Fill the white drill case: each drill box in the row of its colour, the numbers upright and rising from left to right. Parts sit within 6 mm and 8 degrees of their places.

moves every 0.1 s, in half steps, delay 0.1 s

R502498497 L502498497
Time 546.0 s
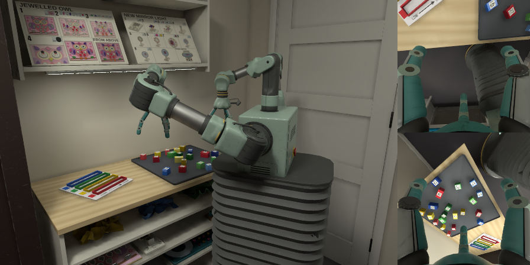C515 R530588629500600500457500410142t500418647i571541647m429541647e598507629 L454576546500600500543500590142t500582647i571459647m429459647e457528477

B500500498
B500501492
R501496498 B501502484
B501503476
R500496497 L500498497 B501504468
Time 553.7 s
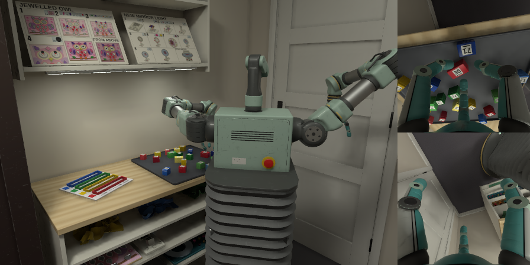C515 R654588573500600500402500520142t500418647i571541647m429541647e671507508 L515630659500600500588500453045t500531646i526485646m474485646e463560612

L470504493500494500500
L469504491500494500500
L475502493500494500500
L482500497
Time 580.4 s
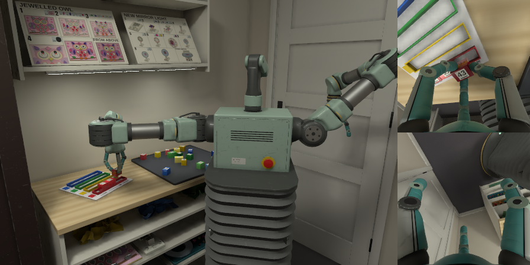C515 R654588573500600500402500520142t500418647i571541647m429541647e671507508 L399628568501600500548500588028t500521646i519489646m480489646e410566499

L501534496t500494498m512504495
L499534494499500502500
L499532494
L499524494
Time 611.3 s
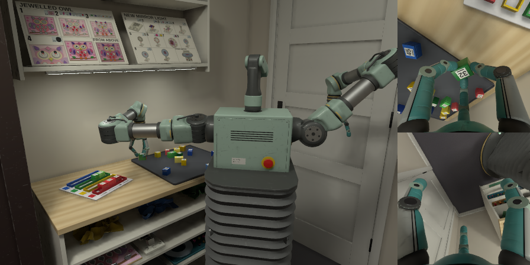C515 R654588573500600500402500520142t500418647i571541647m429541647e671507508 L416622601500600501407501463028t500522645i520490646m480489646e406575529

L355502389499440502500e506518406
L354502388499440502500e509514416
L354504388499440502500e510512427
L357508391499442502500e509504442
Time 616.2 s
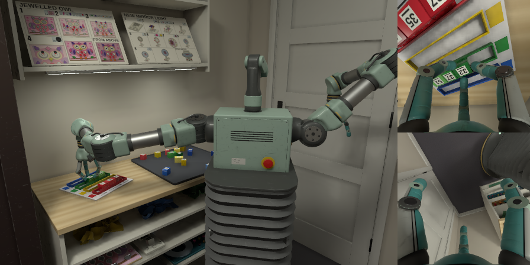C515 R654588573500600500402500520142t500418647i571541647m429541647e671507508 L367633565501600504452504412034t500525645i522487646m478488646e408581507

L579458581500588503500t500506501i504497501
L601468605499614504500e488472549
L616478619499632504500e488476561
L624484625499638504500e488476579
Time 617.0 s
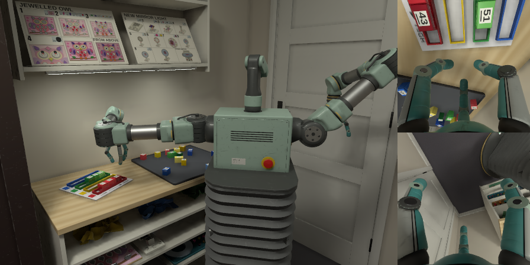C515 R654588573500600500402500520142t500418647i571541647m429541647e671507508 L397627597500600502401500512045t500530646i527485647m473485647e405573524

L627496627500642503500
L627496627500642503500
L627498627499642502500
L626500629499642502500
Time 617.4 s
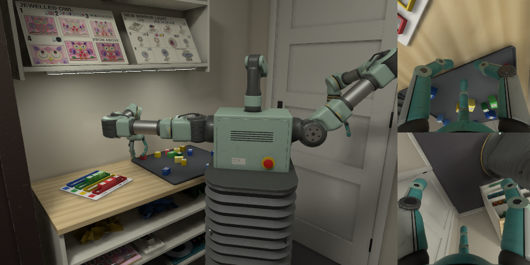C515 R654588573500600500402500520142t500418647i571541647m429541647e671507508 L416626617500600501437499577045t500530646i527485647m473485647e407570544

Re500500503 L626500629499642502500e553486648
L626502629502642501500e564486647
L624504628502642501500e577484647
L624506625502640501500e587484642
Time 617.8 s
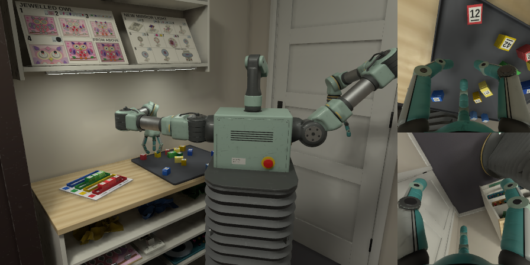C515 R654588573500600500402500520142t500418647i571541647m429541647e671507508 L438627640500600500517500599045t500530646i527485647m473485647e417567572

L615508616500630500500
L603510602500616500500
L580512579502592501500
L559512558502568501500
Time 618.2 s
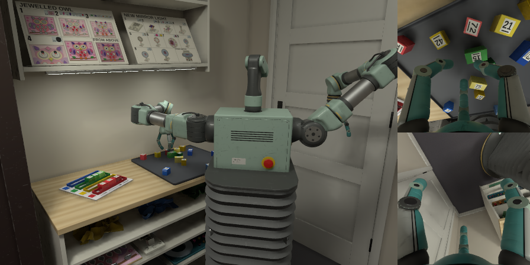C515 R654588573500600500402500520142t500418647i571541647m429541647e671507508 L453629655500600499569500572045t500530646i527485647m473485647e428565587

L536510535502544501500
L520508520
L510506507500512500500
hold
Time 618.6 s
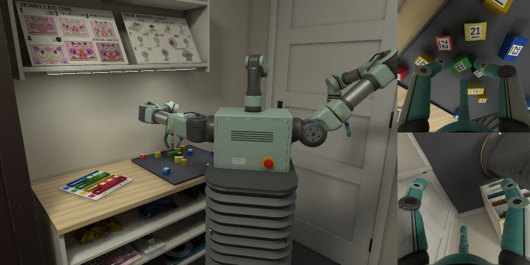C515 R654588573500600500402500520142t500418647i571541647m429541647e671507508 L459631661500600500585500553045t500530646i527485647m473485647e435565595

hold
L501498498
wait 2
L496502495501496498500
L494508491501492498500
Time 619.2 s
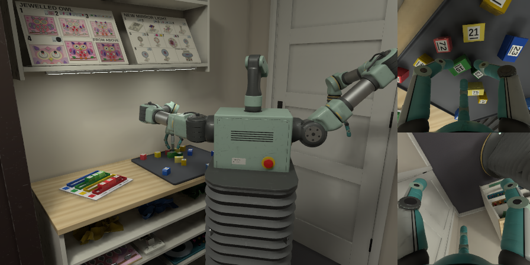C515 R654588573500600500402500520142t500418647i571541647m429541647e671507508 L459632662500600500585500553045t500530646i527485647m473485647e436566595

L494516491
L498522493
L498528496
L500530497t500496500i496502500m504502500
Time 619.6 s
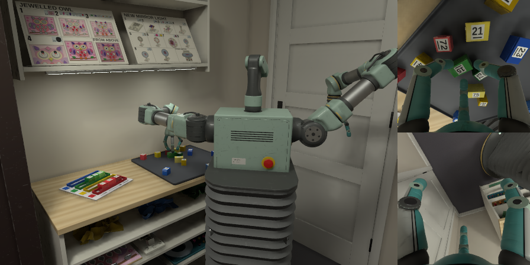C515 R654588573500600500402500520142t500418647i571541647m429541647e671507508 L459634661500600500583500555045t500530646i527485647m473485647e435567595

L500524497t500489500i490506500m510506500
L501518498t500497499i495503498m505502498
Lt500498500i498501500m502501500
Lt500499500i498501500m502501500
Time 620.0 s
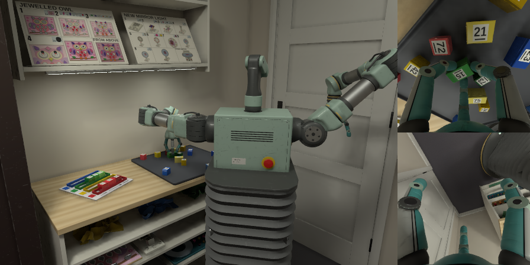C515 R654588573500600500402500520142t500418647i571541647m429541647e671507508 L459639661500600500583500555033t500525646i521488646m479488646e435569595

L500500497t500494499i493503498m507503498
Lt500492498i489506496m511506496
Lt500492497i488506495m512507495
hold
Lm511505495
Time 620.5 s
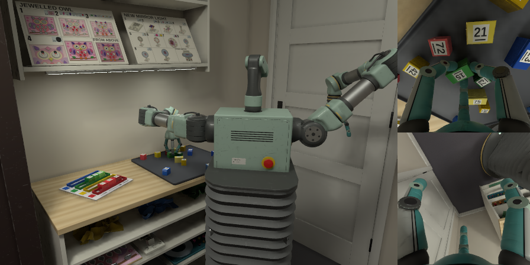C515 R654588573500600500402500520142t500418647i571541647m429541647e671507508 L458639661501600500583500555028t500522646i520489646m480490646e435570595

Lt500493497
L501494498
L501476498
L501452498
L500418497
L493394490502492501500
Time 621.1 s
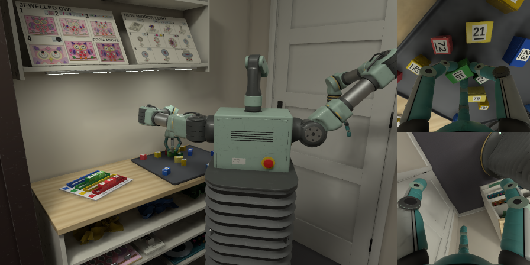C515 R654588573500600500402500520142t500418647i571541647m429541647e671507508 L458634661501600500583500555028t500521646i520489646m480489646e435567594

L463402456500460500500
L428426417500422500500
L396456383500390500500
L381476366500374500500
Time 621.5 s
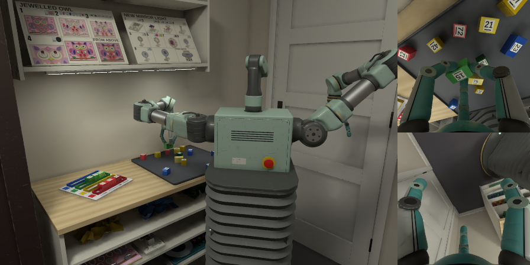C515 R654588573500600500402500520142t500418647i571541647m429541647e671507508 L450621652500600501562499578028t500521646i520489646m481489646e426562585

L376486360500368500500
L375494357498366499500
L377496358498366499500
L377498358498366499500
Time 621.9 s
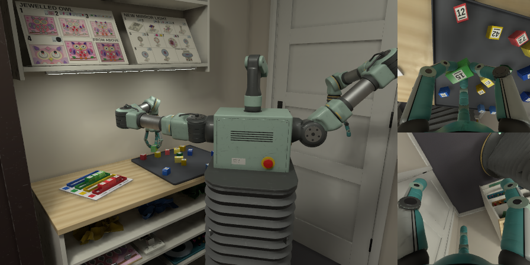C515 R654588573500600500402500520142t500418647i571541647m429541647e671507508 L433620633500600501506499600028t500521646i520489646m481489646e415565568

L377500358497366500500
L375502357497364500500
L375502357497364500500e480532364
L375504357499364502500e489536366
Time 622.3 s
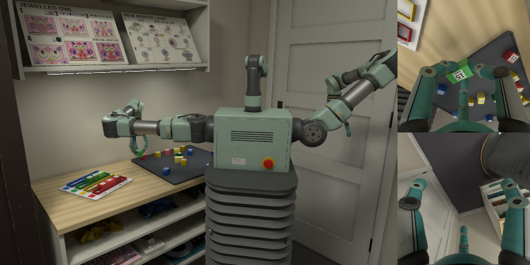C515 R654588573500600500402500520142t500418647i571541647m429541647e671507508 L411620609500600500431500573028t500521646i520489646m481489646e406571539

L377504358500366500500e497538379
L377508358500366500500
L377510358500366500500
L377510358500366500500e512508399
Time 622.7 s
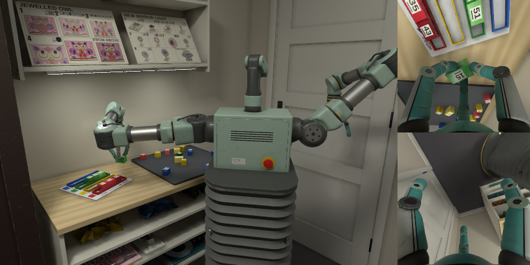C515 R654588573500600500402500520142t500418647i571541647m429541647e671507508 L391622588500600501400500509028t500521646i520489646m481489646e406576520

L377510358499366502500e513500414
L378512359499368502500e512494429
L387514371499378502500e511490443
L400518383499392502500e509498459
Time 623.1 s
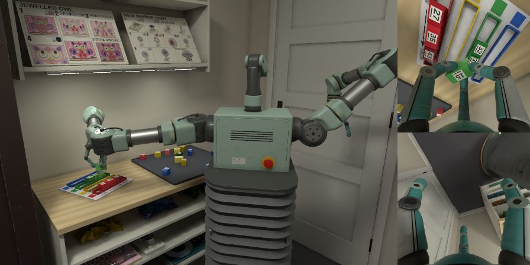C515 R654588573500600500402500520142t500418647i571541647m429541647e671507508 L372624567500600500419500442028t500521646i520489646m481489646e408576507

L422516408499414502500e507496470
L442514431499436502500e505498484
L463512456500460500500e503498492
L479508474500476500500e501496496
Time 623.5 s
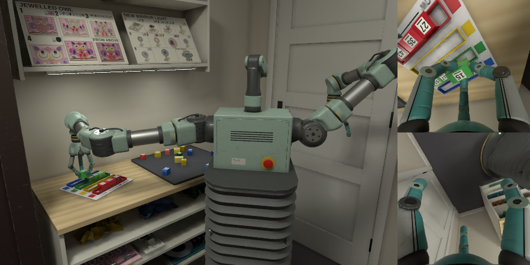C515 R654588573500600500402500520142t500418647i571541647m429541647e671507508 L361627555500600500446500416028t500521646i520489646m481489646e409576504

L491506486e502504497
Le502504497
hold
Li488504495m511504495
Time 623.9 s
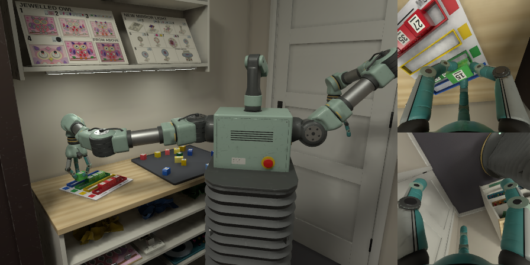C515 R654588573500600500402500520142t500418647i571541647m429541647e671507509 L359628553500600500452500412028t500521646i520489646m481489646e409576504

L501498498
hold
hold
hold
L501508498
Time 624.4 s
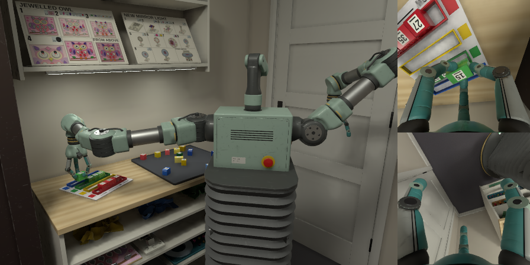C515 R654588573500600500402500520142t500418647i571541647m429541647e671507509 L359628553500600500452500412028t500521646i519489646m480489646e409576504

L501520498
L503530500503500500500
L503534502
L503534502
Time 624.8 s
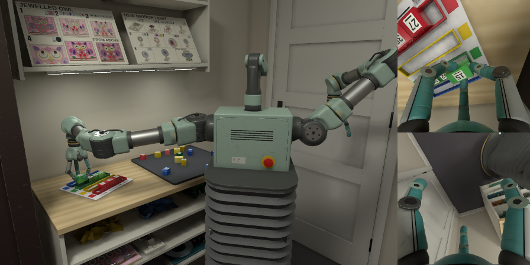C515 R654588573500600500402500520142t500418647i571541647m429541647e671507509 L360632553500600500452500412028t500521646i519489646m480489646e409579504

L503530502
L503524500
L501518498
L501512498
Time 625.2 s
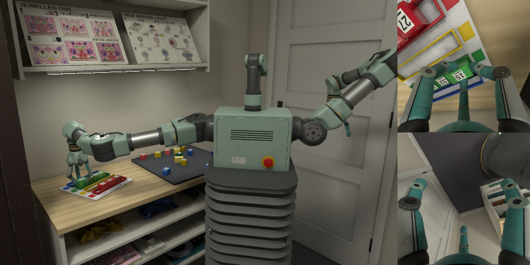C515 R654588573500600500402500520142t500418647i571541647m429541647e671507509 L360637554500600501452501412028t500521646i519489646m480489646e409581504

hold
L501502498
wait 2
Lt500495499i491504497m509503497
L501496498t500498499i497501499m503501499
Lt500501500i501500500m499500500
L501492498t500502500i502499500m498499500
L501476498t500503500i503498500m497498500
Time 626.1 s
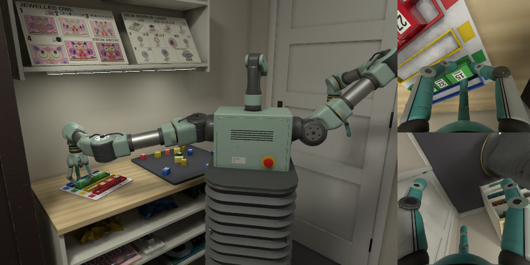C515 R654588573500600500402500520142t500418647i571541647m429541647e671507509 L360638554500600501452501412030t500522646i520488647m479488646e409582504

L506460502500502500500t500500499i499500500m501500500
L525448519500512500500t500504500i503498500m497498500
L552448544500524500500t500506501i504497500m496498500
L583456576500540500500i505497500m496497500e494482511
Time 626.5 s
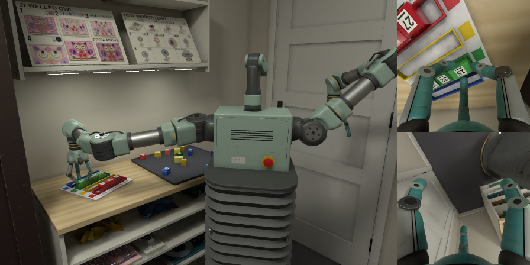C515 R654588573500600500402500520142t500418647i571541647m429541647e671507509 L360634554500600501451501413034t500524645i522487647m478488646e409579504

L607468600500552500500t500504501m497498500e491494528
L622478614500560500500t500502500
L629482621500564500500
L630486622500564500500t500501500
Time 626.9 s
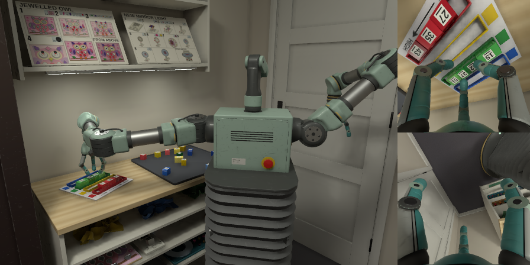C515 R654588573500600500402500520142t500418647i571541647m429541647e671507509 L375628568500600500432500427045t500530647i526484647m474485646e408577507

L632488624500566500500e487494583
L633492622500566500500
L635492623501566498500
L633494622501564498500
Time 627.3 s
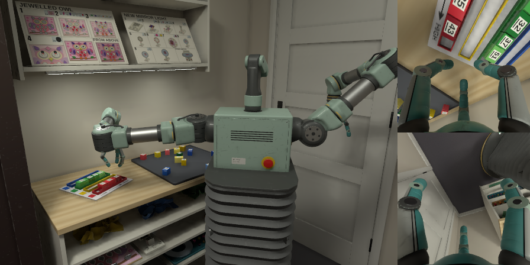C515 R654588573500600500402500520142t500418647i571541647m429541647e671507508 L397627590500600500409500459046t500531647i527484647m473485646e406575522

L632494624501564498500
L632496624500564500500
L632496624500566500500
L633498622500566500500
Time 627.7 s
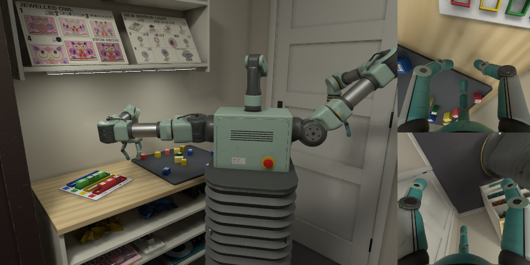C515 R654588573500600500402500520142t500418647i571541647m429541647e671507508 L415627607500600500401500488046t500531647i527484647m473485646e406572537

L633500622501566498500
L635500623501564498500
L635502623503564500500
L634504625503564500500e580472652
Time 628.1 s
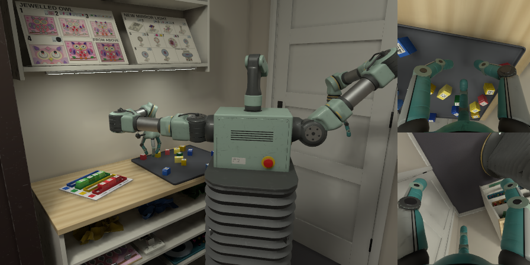C515 R654588573500600500402500520142t500418647i571541647m429541647e671507508 L435627626500600499403500523046t500531647i527484647m473485646e411567560

L630508622503564500500e589478646
L621508612502560501500
L606508599502554501500
L584512577500542500500
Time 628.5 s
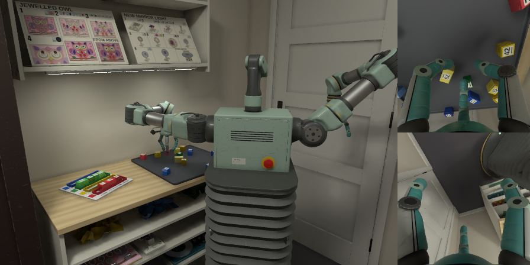C515 R654588573500600500402500520142t500418647i571541647m429541647e671507508 L456628645500600500416500554046t500531647i527484647m473485646e424564582

L563512556501530498500
L539512535501520498500
L523508520
hold
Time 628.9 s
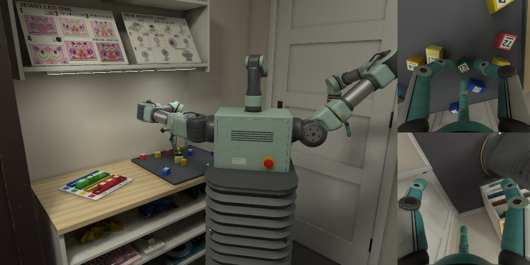C515 R654588573500600500402500520142t500418647i571541647m429541647e671507508 L468631656500600500429500570046t500531647i527484647m473485646e435564595

hold
L503500500
hold
hold
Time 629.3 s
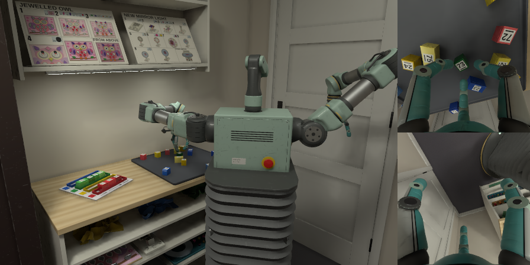C515 R654588573500600500402500520142t500418647i571541647m429541647e671507508 L469632657500600500430500571046t500531647i527484647m473485646e436564595

hold
L498512496500496500500
L496526495500492500500
L496536495
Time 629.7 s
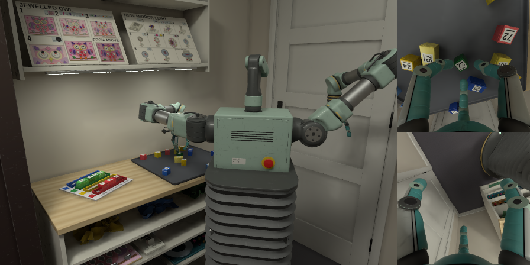C515 R654588573500600500402500520142t500418647i571541647m429541647e671507508 L469633657500600500429500570046t500531647i527484647m473485646e436565595

L498534496t500496500i496502500m503502500
L500528497t500488500i490506500m510506500
L500518497t500488500i490506500
L500510497t500489500i490506500m510506500
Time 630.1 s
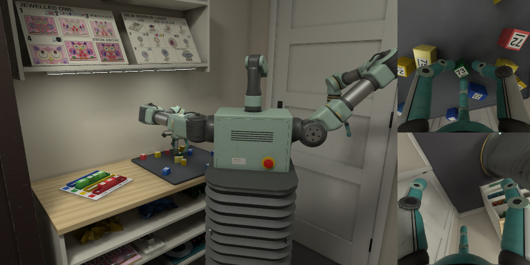C515 R654588573500600500402500520142t500418647i571541647m429541647e671507508 L468638657500600500428500569033t500524647i521487647m478488647e436567595

Lt500500499i497501498m502501498
Lt500499498i494503496m506502496
Lt500496496i489505494m510504494
Lt500495497i490504495
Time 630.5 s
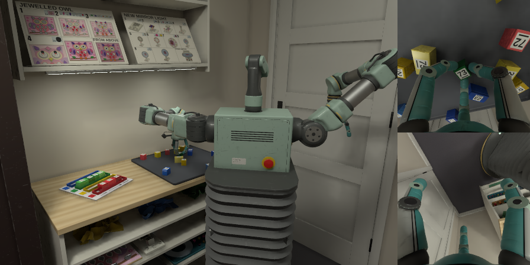C515 R654588573500600500402500520142t500418647i571541647m429541647e671507508 L468639657500600500427500569025t500518645i520491646m480491646e436568595

Lt500497498
hold
hold
L500478497
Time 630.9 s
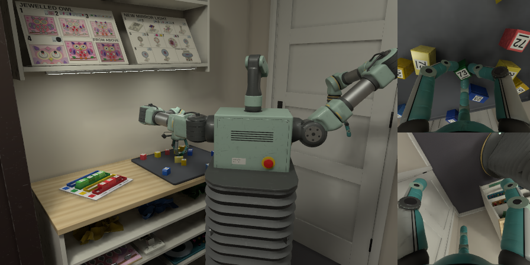C515 R654588573500600500402500520142t500418647i571541647m429541647e671507508 L468639657500600500428500569024t500518644i519491645m480491645e436568595

L500456497
L493426492502502501500
L480412480500508500500
L444420455500524500500
